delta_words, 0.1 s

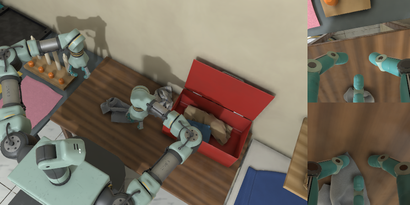R 41 1215 620, 0 100 0, -67 0 -75, 36, tips 0 -26 147, 22 13 147, -22 13 147. L -255 1126 836, 0 100 0, 18 0 98, 40, tips 0 28 147, 24 -14 146, -24 -14 147. Base. Camera 1232, 9 85 52, 99 -10 0

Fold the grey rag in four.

R down 4 tipaway 0 open 1t500500500i500500500m500500500 L right 0 open 1t500500500i501500500m500500500 B500500500
